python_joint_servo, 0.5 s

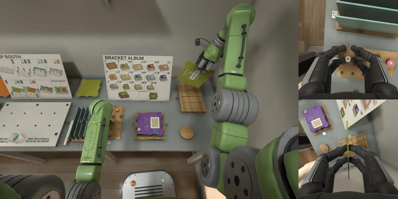R joints 18 16 87 14 78 -153 75, 571 -297 319, 9 20 -98, 92 -39 0, 0, tips 19 -6 145, 18 6 146, -18 6 146, -18 -6 146. L joints -5 -42 73 66 24 -121 -135, 394 243 63, 1 30 -95, 100 1 1, 10, tips 18 13 147, 18 -13 147, -18 -15 147, -18 15 147. Torso joints 766. Base. Head -5 57. Camera 102 -6 800, 54 -5 -84, -9 -100 0
right.servo_j([0.311, 0.273, 1.515, 0.245, 1.363, -2.665, 1.312])
right.gripper.move(0.000)
right.move_thumb(0.019, -0.006, 0.145)
right.move_index(0.018, 0.006, 0.146)
right.move_middle(-0.018, 0.006, 0.146)
right.move_ring(-0.018, -0.006, 0.146)
left.servo_j([-0.093, -0.738, 1.283, 1.145, 0.418, -2.109, -2.352])
left.gripper.move(0.010)
left.move_thumb(0.018, 0.013, 0.147)
left.move_index(0.018, -0.013, 0.147)
left.move_middle(-0.018, -0.015, 0.147)
left.move_ring(-0.018, 0.015, 0.147)
torso.move(0.766)
base.move(0.000, 0.000, 0.000)
head.move(-0.088, 0.994)

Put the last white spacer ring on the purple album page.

right.servo_j([0.312, 0.272, 1.516, 0.244, 1.364, -2.665, 1.312])
right.move_thumb(0.019, 0.013, 0.134)
right.move_index(0.018, -0.023, 0.128)
right.move_middle(-0.018, -0.022, 0.128)
right.move_ring(-0.018, 0.024, 0.127)
left.servo_j([-0.600, -0.333, 1.183, 0.730, 0.203, -2.314, -1.936])
left.gripper.move(0.011)
left.move_thumb(0.018, 0.014, 0.147)
left.move_middle(-0.018, -0.011, 0.146)
left.move_ring(-0.018, 0.012, 0.146)
